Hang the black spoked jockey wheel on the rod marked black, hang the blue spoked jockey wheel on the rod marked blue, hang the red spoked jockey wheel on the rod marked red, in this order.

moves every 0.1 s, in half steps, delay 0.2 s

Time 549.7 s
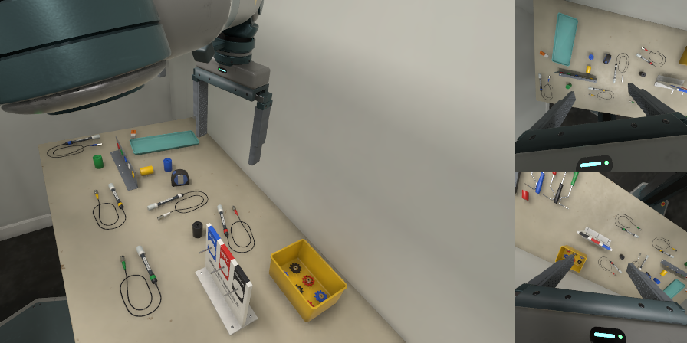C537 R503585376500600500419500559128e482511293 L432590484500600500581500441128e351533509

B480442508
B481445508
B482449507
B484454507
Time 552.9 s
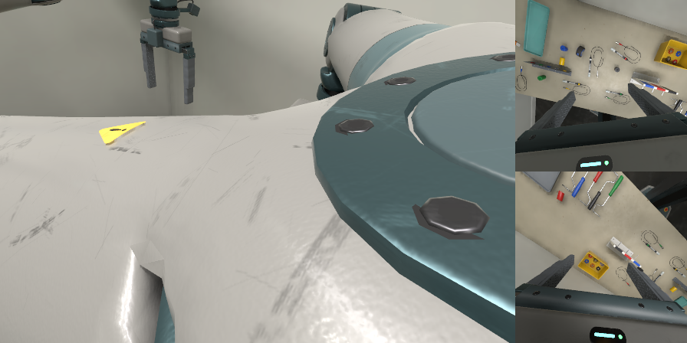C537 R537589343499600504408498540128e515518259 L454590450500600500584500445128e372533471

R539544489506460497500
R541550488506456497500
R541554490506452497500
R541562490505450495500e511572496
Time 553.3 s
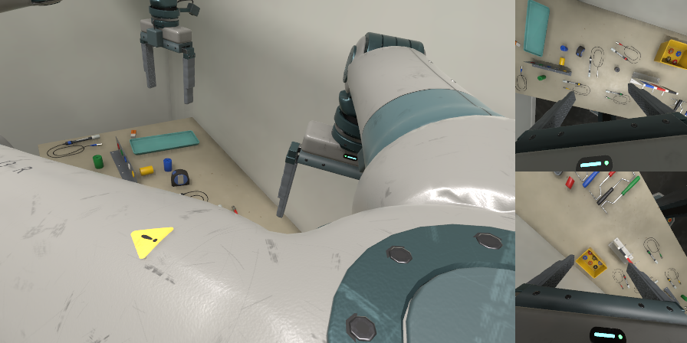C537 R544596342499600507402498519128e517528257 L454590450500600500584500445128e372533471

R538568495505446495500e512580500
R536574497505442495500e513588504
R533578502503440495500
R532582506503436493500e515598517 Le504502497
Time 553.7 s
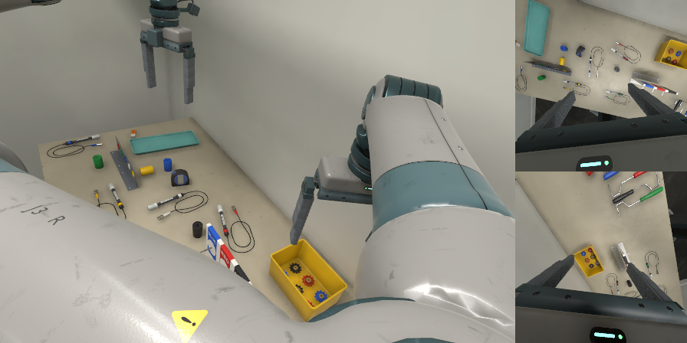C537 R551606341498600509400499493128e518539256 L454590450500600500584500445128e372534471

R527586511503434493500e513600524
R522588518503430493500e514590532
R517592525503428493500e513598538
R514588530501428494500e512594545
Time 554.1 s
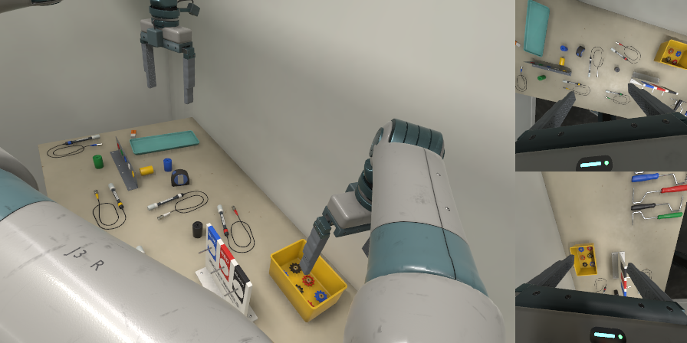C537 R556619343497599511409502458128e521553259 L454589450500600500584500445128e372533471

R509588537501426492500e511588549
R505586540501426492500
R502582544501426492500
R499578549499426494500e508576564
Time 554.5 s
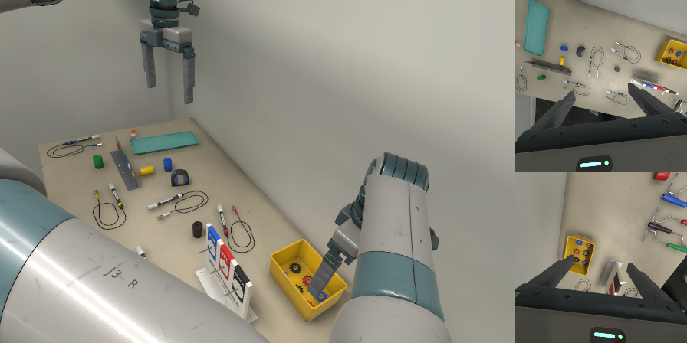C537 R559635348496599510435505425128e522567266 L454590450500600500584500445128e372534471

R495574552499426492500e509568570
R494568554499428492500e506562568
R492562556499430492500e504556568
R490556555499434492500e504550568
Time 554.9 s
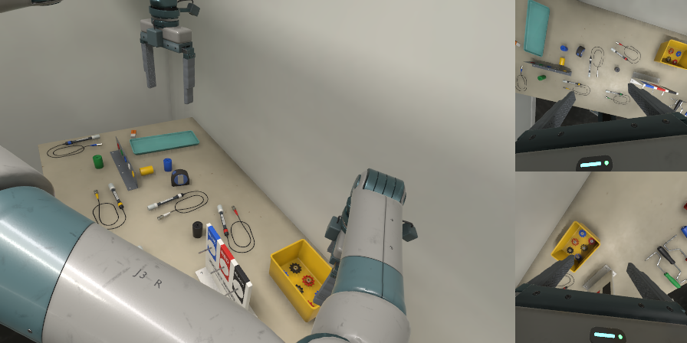C537 R559648356495600507472506404128e524578276 L454590450500600500584500445128e372534471

R490550555497436492500
R489544553497440494500
R489538551497444494500
R490532547497448494500
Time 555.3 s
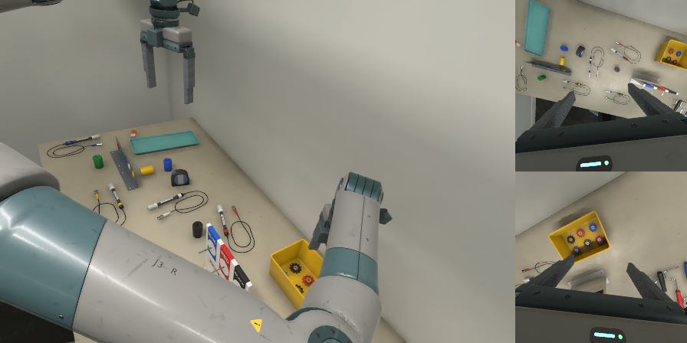C537 R558658365496600504510505401128e524586286 L454590450500600500584500445128e372534471

R490528543497454494500
R491522538499460494500 L496498499
R490518532499466496500
R491512528499472496500
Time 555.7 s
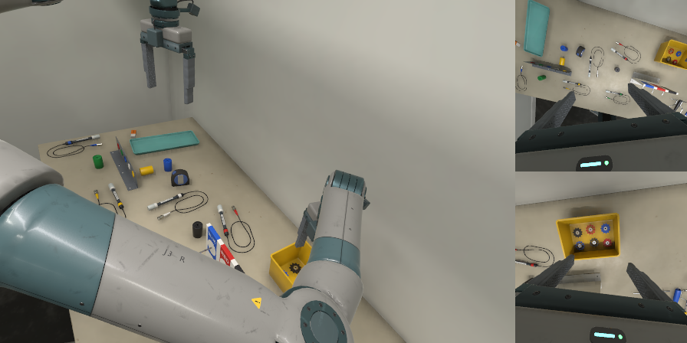C537 R557664374498600501541502409128e524590295 L454590450500600500584500445128e372534471

R494508521497478496500
R494506513498484498500
R495502507500490498500
hold
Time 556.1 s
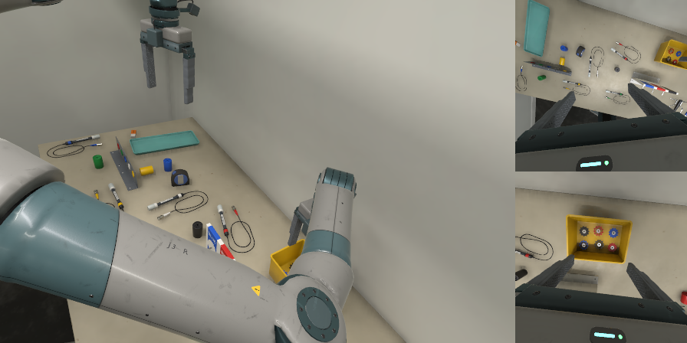C537 R556667378500600500554500416128e524592299 L454590450500600500584500445128e372534471

hold
R498496500500500500500
hold
hold
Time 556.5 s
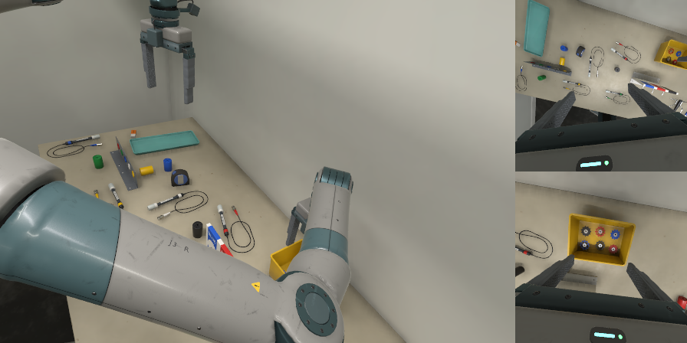C537 R556667378500600500556500417128e524592299 L454590450500600500584500445128e372534471

R506508509500500500460
R513522516500500500460
R514546520500500500460
R511566516500500500460
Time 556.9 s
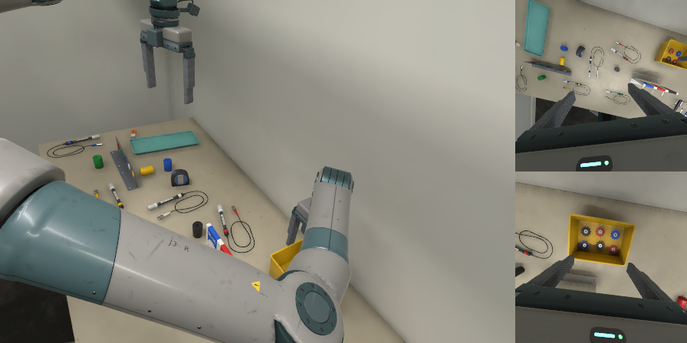C537 R557668379500600500556500417092e524593301 L454590450500600500584500445128e372534471

R506586509500500498460
R500600502500500498466
R498606500
R498608498
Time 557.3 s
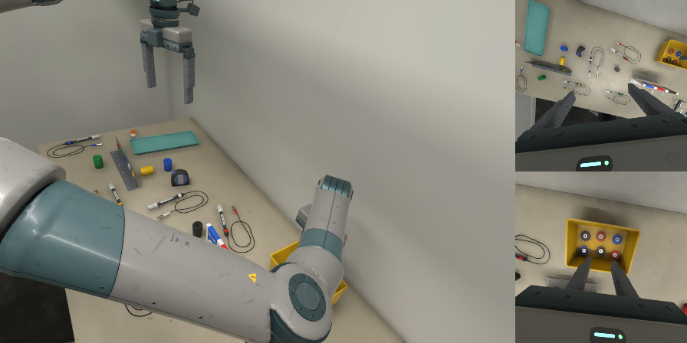C537 R559681382499600499556500417024e521599307 L454590450500600500584500445128e372534471

R496602499
R498590498
R498570498
R498550498
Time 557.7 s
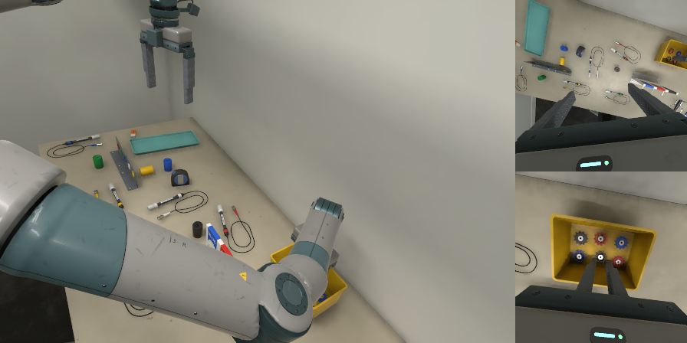C537 R559697382499600499556500417024e517606312 L454590450500600500584500445128e372533471

R496532499
R498520500
R498514498
R498510500
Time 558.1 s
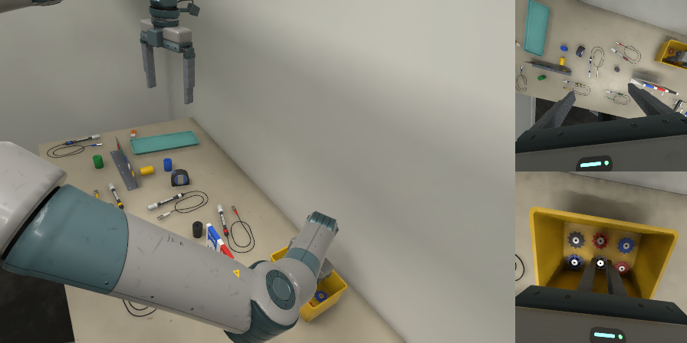C537 R559706382500600500556500417024e515609315 L454590450500600500584500445128e372533471

hold
hold
hold
R498506498
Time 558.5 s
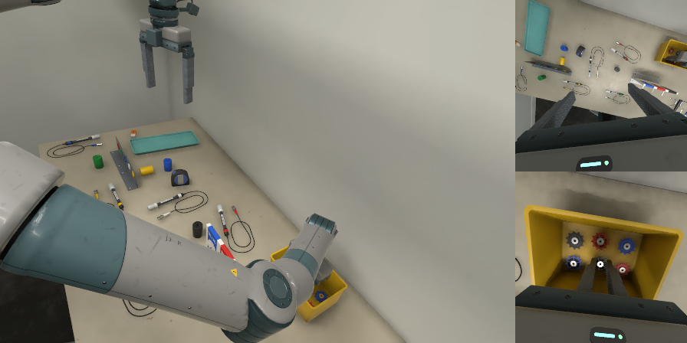C537 R559707382500600500556500417024e515609315 L454589450500600500584500445128e372534471

R498504498500500500496
hold
R498504498500500500496
hold
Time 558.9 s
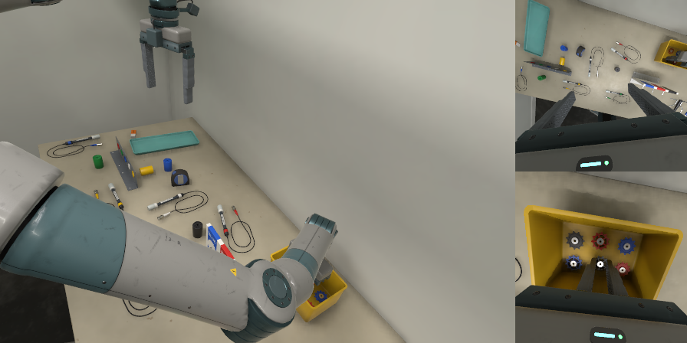C537 R559707382500600500556500417020e515609315 L454590450500600500584500445128e372534471

R496504499500500500496
hold
R496502499
R496494499
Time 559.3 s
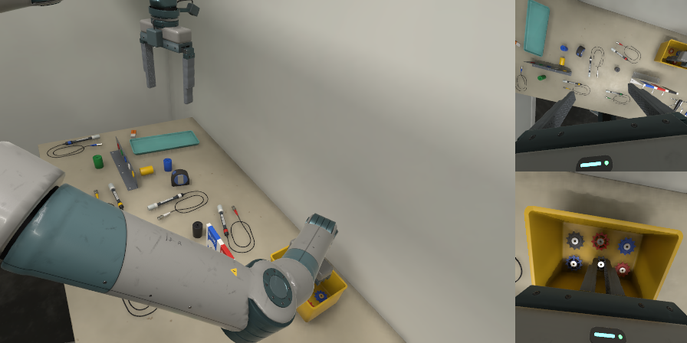C537 R559707382500600500556500417017e515609315 L454590450500600500584500445128e372534471

R496480499500500500496
R498454500502500498500
R500426500503500495500
R500398500508500488500
R498380500513500481500
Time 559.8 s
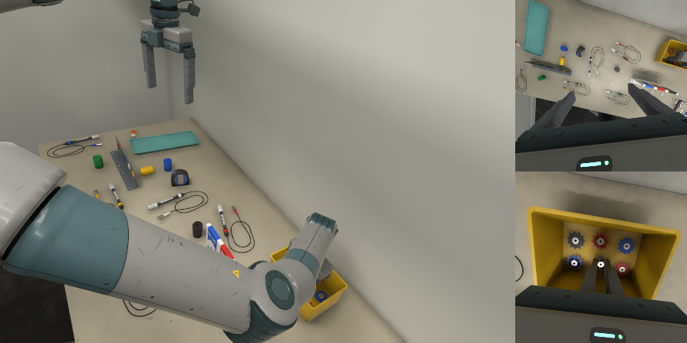C537 R559703382500600500556500417016e516607312 L454590450500600500584500445128e372533471

R498368500519500472500
R496364501522500467500
R494362501526500463500
R490362500528500462500
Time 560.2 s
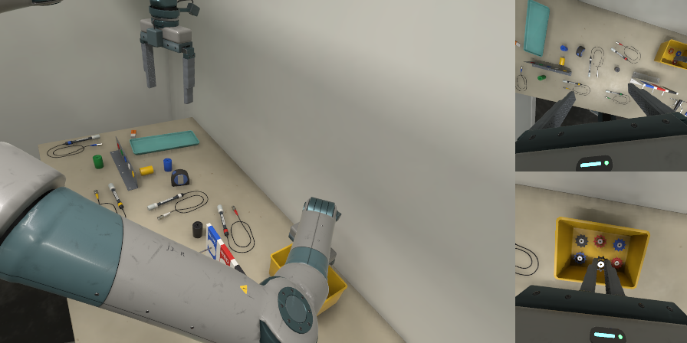C537 R560681382515598509556499417016e520599297 L454590450500600500584500445128e372534471

R483364497527500460500
R474372493527500460500
R461388485527498460500
R447406475527498460500
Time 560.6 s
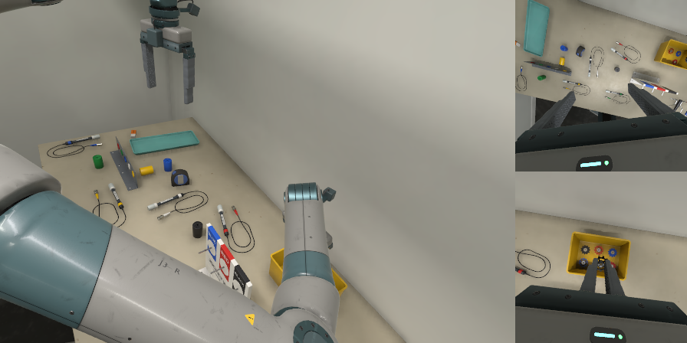C537 R559662382534591522555499417016e522588282 L454590450500600500584500445128e372534471

R433428466529498460500
R421448460529500458500
R414470455529500458500
R410484454527500458500
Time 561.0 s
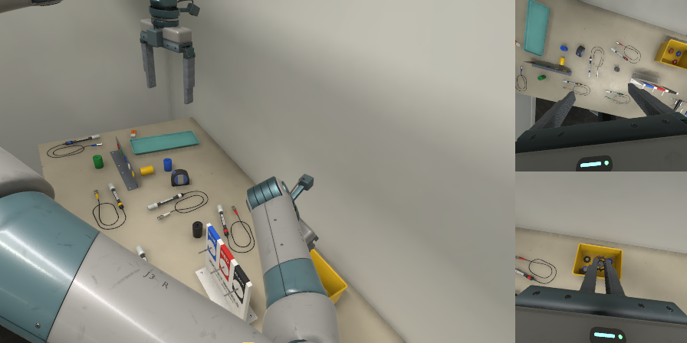C537 R549646377556574537556500417016e520580268 L454590450500600500584500445128e372534471

R410494454527500460500
R410496454529500460500
R410500452529500458500
R410500452529500458500
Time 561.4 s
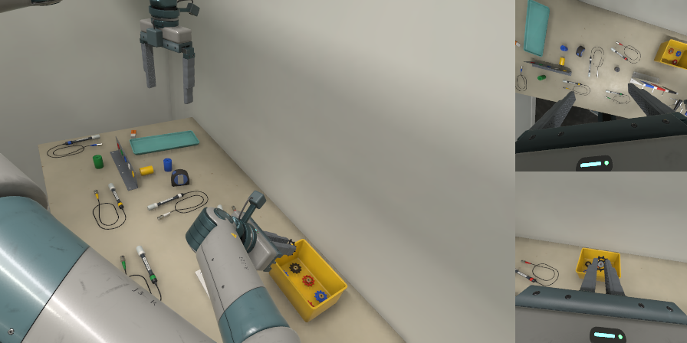C537 R536645370569556546556500417016e515583261 L454590450500600500584500445128e372534471

R409500450529500458500
R409502450529502458500
R409514448527502458500
R409532450525502461500e417596479
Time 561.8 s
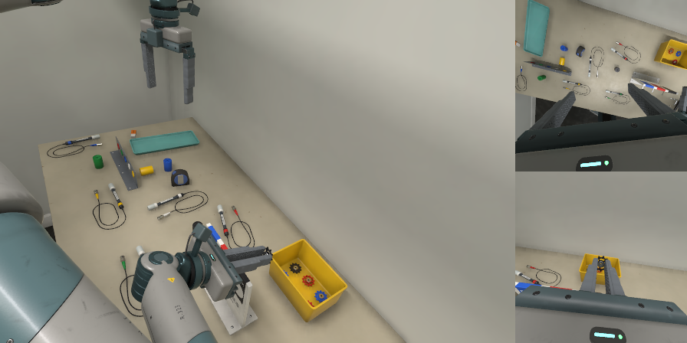C537 R520644361579528554556501417016e506596256 L454590450500600500584500445128e372534471

R412556451520500466500
R414578455515500473500
R426594463509500484500
R440602470504500491500
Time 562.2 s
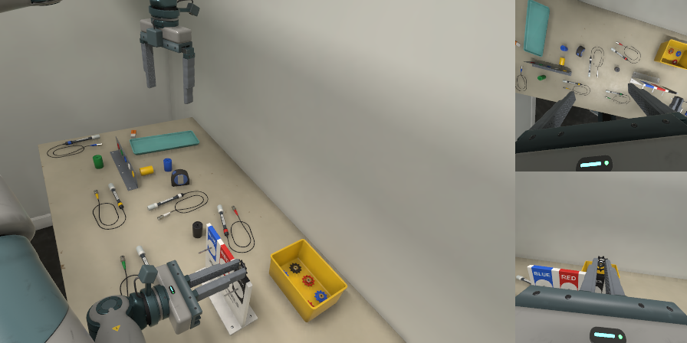C537 R507652354583505556556500417016e492611252 L454590450500600500584500445128e372534471

R460596481
R475586488
R491560498
R503536504e495516517
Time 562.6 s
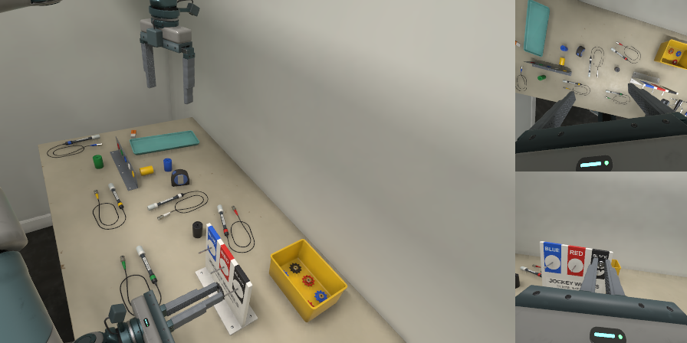C537 R499668350583500556556500417016e482621253 L454590450500600500584500445128e372534471

R510516508
R512504508
R507498507
R503498504
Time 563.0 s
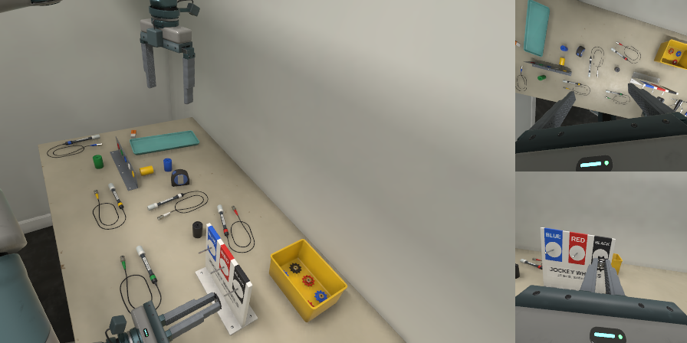C537 R500673350583500556556500417016e481623255 L454590450500600500584500445128e372534471

R500498502
hold
hold
hold
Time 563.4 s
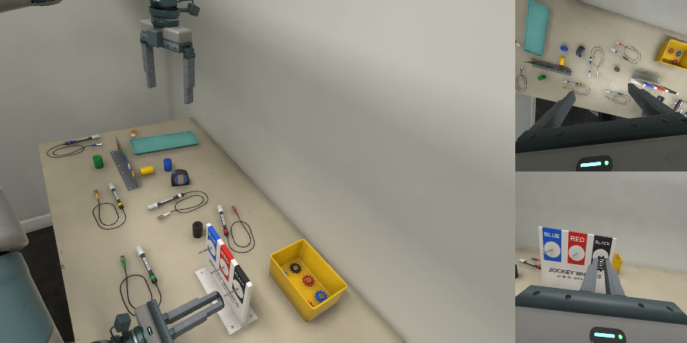C537 R501673351583500556556500417016e481623255 L454590450500600500584500445128e372534471

hold
hold
R496496499
R494496499
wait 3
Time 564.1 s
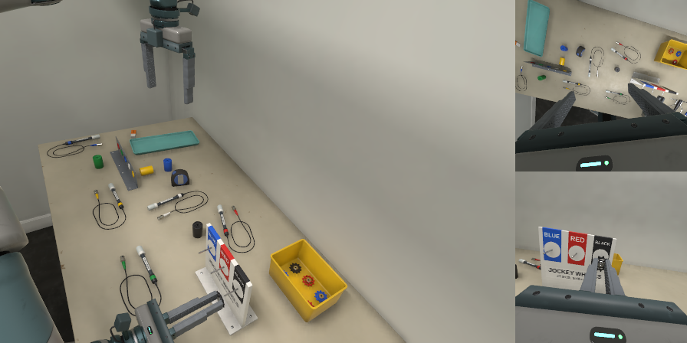C537 R501673351583500556556500417016e481623255 L454590450500600500584500445128e372534471

hold
R498496500
R501496504
R501494506
R503496506
R503496506
R507498505
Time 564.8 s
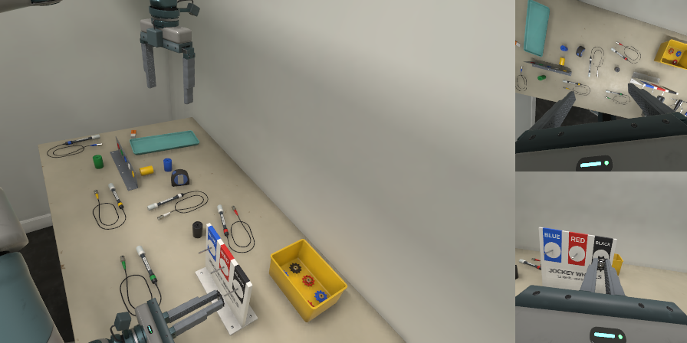C537 R501672352583500556556500417016e482623256 L454590450500600500584500445128e372534471

R507498507
R509498506
R510496508
R510496508
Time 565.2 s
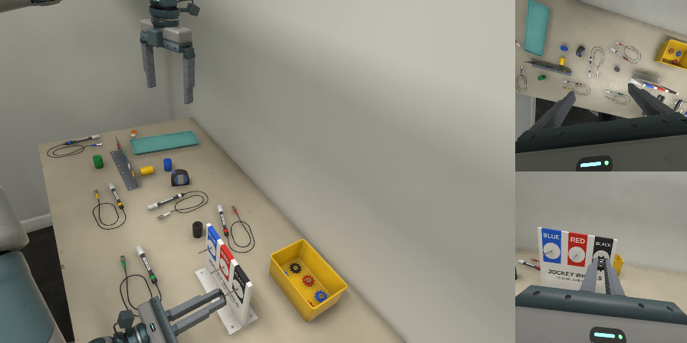C537 R502672353583500556556500417016e482623256 L454590450500600500584500445128e372534471

R510496508
R509498506
R509498506502500500500
R507498507
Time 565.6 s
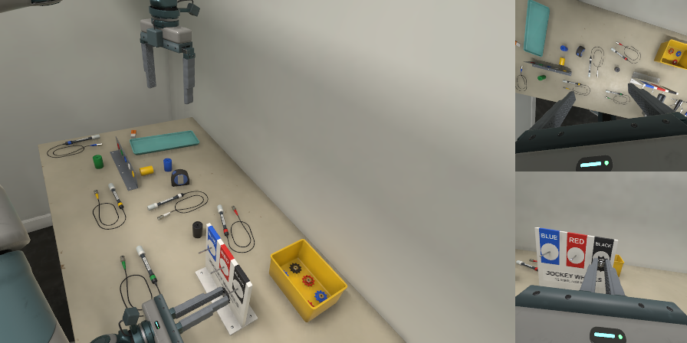C537 R505672354583500556556500417016e483623257 L454590450500600500584500445128e372534471

R507498507
R507498507
R509498506
R509498506
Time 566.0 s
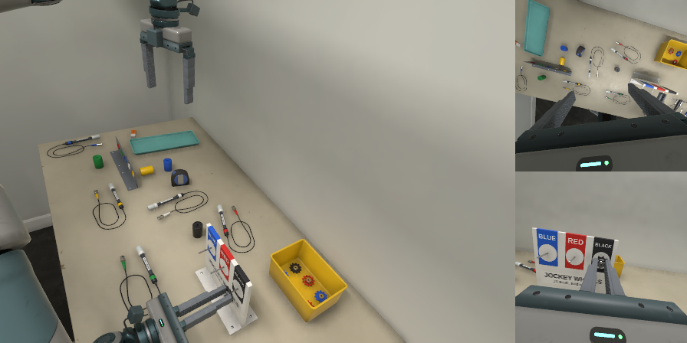C537 R506672356583500556556500417016e484623258 L454590450500600500584500445128e372534471

R510498508
R509498506
R505496505
hold
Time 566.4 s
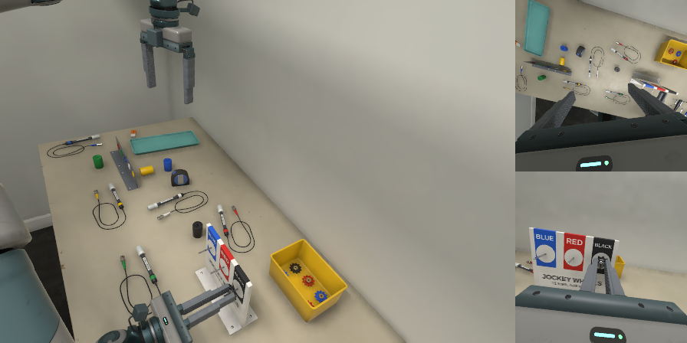C537 R508672357583500556556500417016e484623258 L454590450500600500584500445128e372534471

hold
R498498500
hold
hold
R498498500500500500510
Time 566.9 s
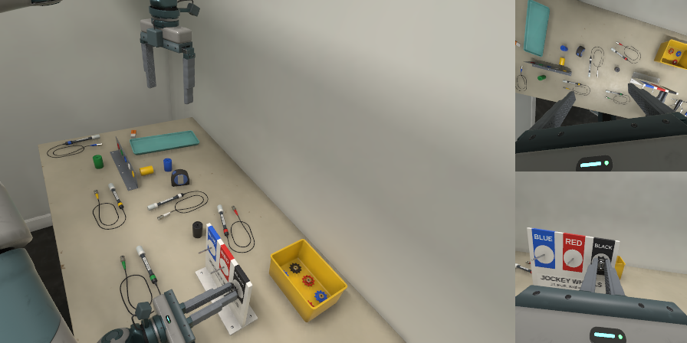C537 R509672357583500556556500417016e485623258 L454590450500600500584500445128e372534471

R498498498500500500508
hold
hold
R493498497
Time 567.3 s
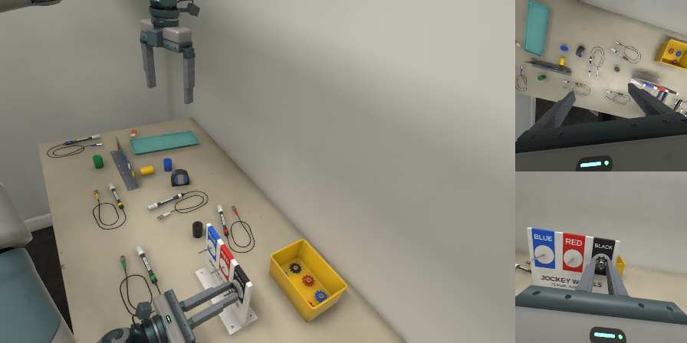C537 R509672357583500556556500417024e485623258 L454590450500600500584500445128e372534471

R489498494
R480490489
R470480481
R463462478
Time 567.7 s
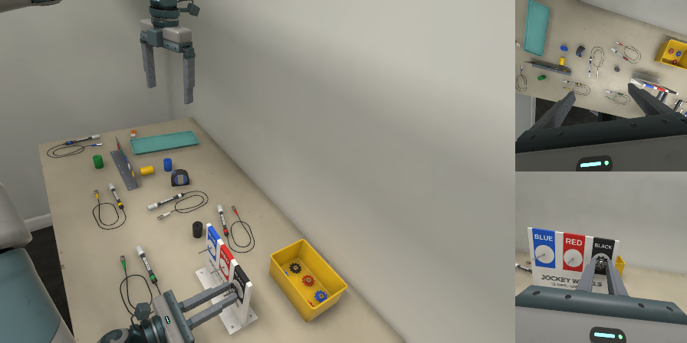C537 R507672356583500556556500417024e484623258 L454590450500600500584500445128e372534471

R463442476
R472424483e519470480
R487412494498500500500
R508412511495500505500
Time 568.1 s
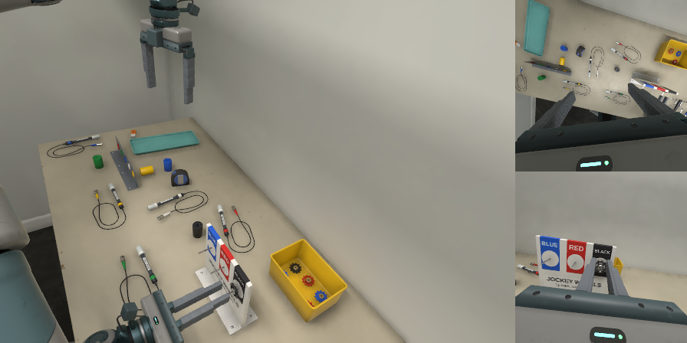C537 R502662353583501556556500417024e485620254 L454590450500600500584500445128e372534471

R529418527490500514500
R548436540486500521500
R562456552481500530500
R572474560478500535500
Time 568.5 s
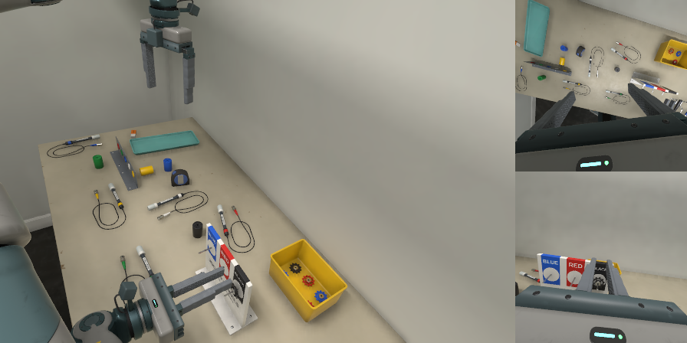C537 R508650357583511555555500417024e492612253 L454590450500600500584500445128e372534471

R577486565475498539500
R581492566475498539500
R581496566473498542500
R582496568473500542500
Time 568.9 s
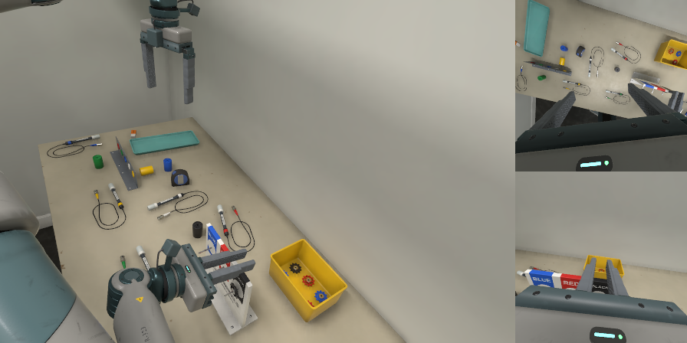C537 R520648367579533552556500417024e504603259 L454590450500600500584500445128e372534471

R582496568473500542500
R581494566473500542500
R581494566473500542500
R574494562473500542500
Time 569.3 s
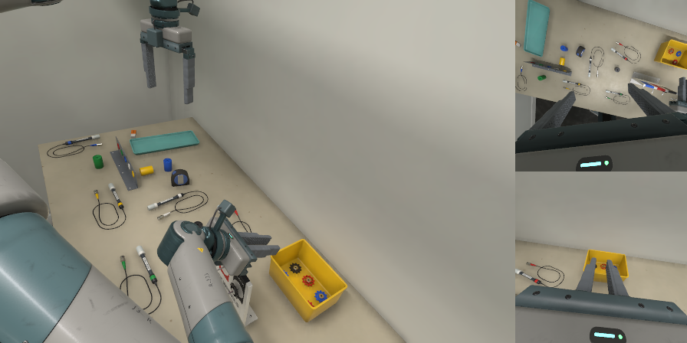C537 R536648379567560544555500417024e514595268 L454590450500600500584500445128e372534471

R563498555473500542500
R549504548475500541500
R534516539475500541500
R519532527475500541500
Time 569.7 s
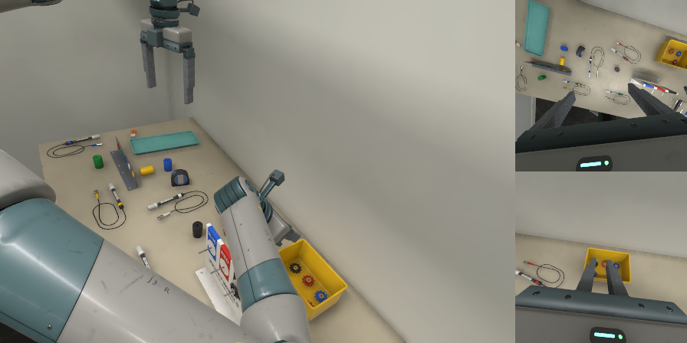C537 R547649389551579533555500416024e520592280 L454590450500600500584500445128e372534471

R503548518475500541500
R496564513473500542500
R492580510473500542500
R491592508473500540500
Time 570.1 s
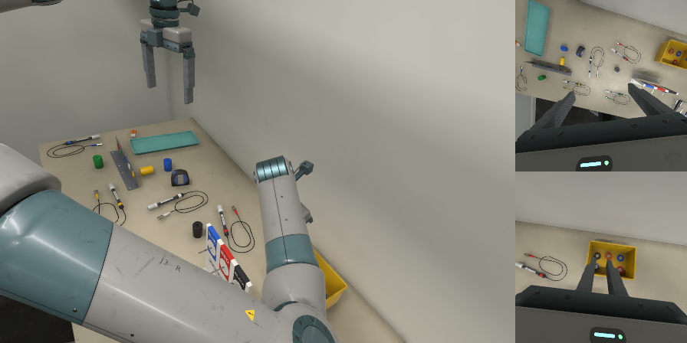C537 R549656392533592522555500416024e522594292 L454590450500600500584500445128e372533471

R491598508475500539500
R491594506478500535500
R493582505481500530500
R492566503486500521500
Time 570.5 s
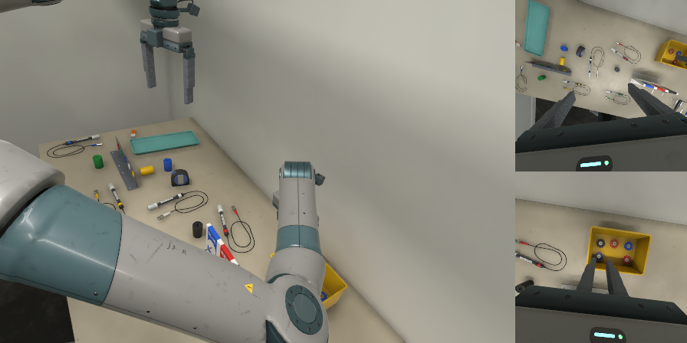C537 R549672393511599508555500416024e521599305 L454590450500600500584500445128e372533471

R494546501490500514500
R496528501
hold
hold
